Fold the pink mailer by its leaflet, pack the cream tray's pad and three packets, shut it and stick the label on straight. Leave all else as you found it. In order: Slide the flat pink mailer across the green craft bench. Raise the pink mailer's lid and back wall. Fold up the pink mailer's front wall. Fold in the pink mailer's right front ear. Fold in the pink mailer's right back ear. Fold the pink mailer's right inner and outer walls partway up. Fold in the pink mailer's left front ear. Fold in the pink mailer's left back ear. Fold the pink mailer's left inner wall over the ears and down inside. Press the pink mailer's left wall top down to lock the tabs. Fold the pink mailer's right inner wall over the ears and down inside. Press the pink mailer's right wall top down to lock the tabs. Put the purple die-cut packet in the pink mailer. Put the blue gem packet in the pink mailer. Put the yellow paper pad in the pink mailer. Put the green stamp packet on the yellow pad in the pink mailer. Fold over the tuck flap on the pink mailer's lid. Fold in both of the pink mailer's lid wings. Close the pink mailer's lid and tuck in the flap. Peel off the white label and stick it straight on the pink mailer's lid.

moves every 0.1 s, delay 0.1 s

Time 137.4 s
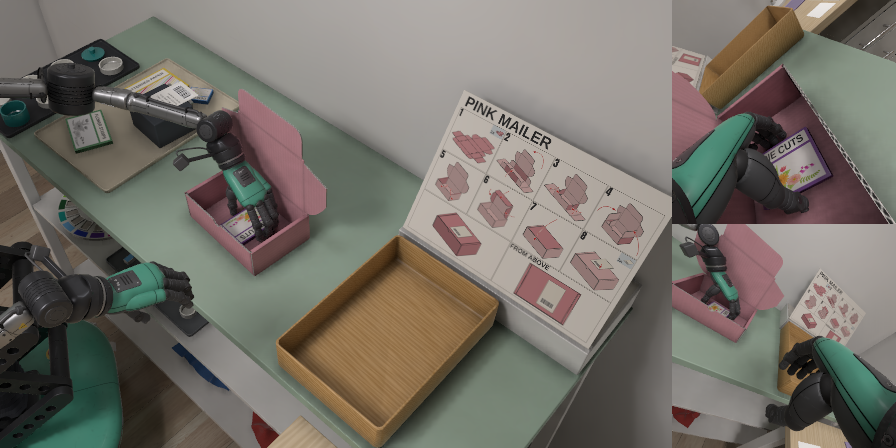C548 R429735416520597516576474560050t515514625i521579625m504579625r488580621l472582609e335713344 L453781501499600496431502572086t515506624i521404626m504406625r488405622l472405607e359730550

L500492500t500499500m500495500
L500473500i500501500m500499500
L498454499t500491502i499504501m500505500
L492445498500499500500t500486503i499508501m500507500e500476514
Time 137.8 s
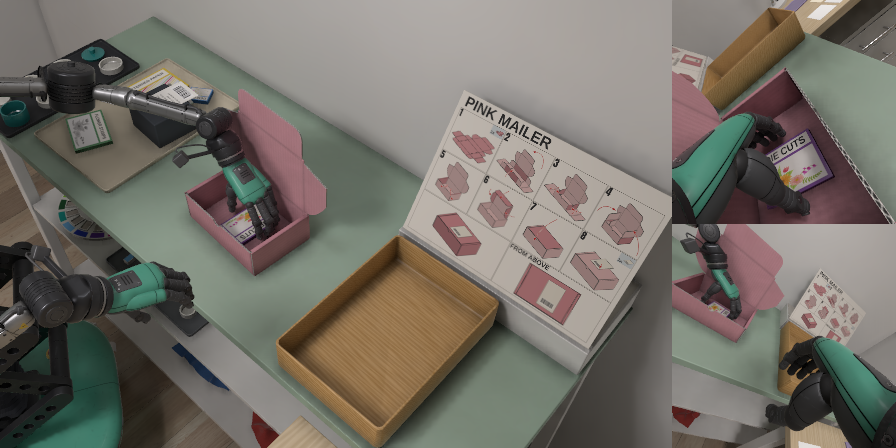C548 R429735416520597516576474560050t515514625i521579625m504579625r488580621l472582609e335713344 L453777501499600496431502572089t515506624i521404625m504401625r488403622l472404607e360728550

L483451502500496500500t500497500i500504500m500503500r500504500l500505502e493479524
L472463511500491501500t500496498m500505500
L463479524500485501500t500499498i500500499m500504500
L456490537500480501500t500504499m500502500r500505500
